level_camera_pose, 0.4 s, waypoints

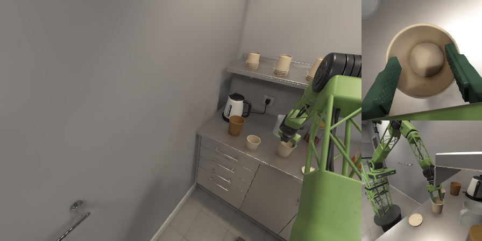R 711 774 783, 42 87 27, 55 0 -84, 65. Camera 878, 0 60 80, 100 0 0
R678694446542587527555500416065

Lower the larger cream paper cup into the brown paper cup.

R675671448541587529557500418066
